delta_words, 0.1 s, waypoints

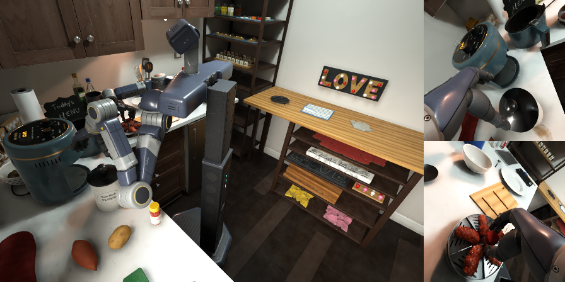R -509 716 1259, 0 100 0, 45 0 89, 35, tips 15 21 125, 24 71 126, 6 70 125, -11 43 56, -22 42 51. L -431 536 689, 0 100 0, 93 0 -37, 96, tips 15 12 123, 21 -106 124, 4 -106 125, -13 -107 122, -28 -104 102. Base. Camera 818, 3 56 83, 100 -5 0

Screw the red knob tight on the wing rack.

R right 1 up 1 ccw 1 open 1t500500500i500500500m500500500r500499502l501499502 L right 0 tipaway 0 B500500500
